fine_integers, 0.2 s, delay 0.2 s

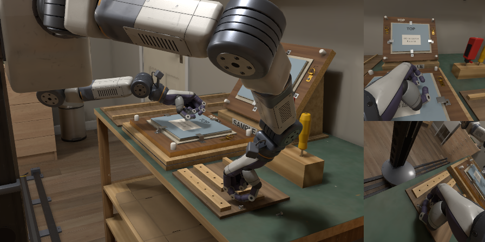R 419 -303 24, 6 -12 -99, -43 89 -14, 0, tips 17 38 106, 19 50 108, 7 44 66, -10 42 59, -21 41 54. L 527 113 108, 29 -62 -73, -96 -17 -24, 4, tips 17 -33 107, 18 -61 108, 7 -43 74, -10 -40 66, -22 -39 59. Base. Camera -82 -974 493, 43 85 -30, 89 -45 0
41864,-30263,2356,-6961,30216,-2049,0,1719,3817,10609,1935,5002,10759,681,4380,6639,-1030,4176,5927,-2141,4058,5358,52738,11309,10850,19802,-18143,9835,449,1724,-3285,10675,1789,-6118,10812,666,-4349,7372,-959,-4030,6557,-2152,-3940,5928,0,0,0

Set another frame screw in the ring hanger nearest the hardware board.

41945,-30425,565,-6700,30286,-2054,449,1735,3216,10607,1728,6121,10740,682,4174,7219,-1019,3954,6473,-2100,3854,5819,52732,11304,10847,19801,-18142,9835,436,1726,-3252,10674,1799,-6076,10810,661,-4363,7339,-960,-4031,6513,-2120,-3942,5868,0,-5,0
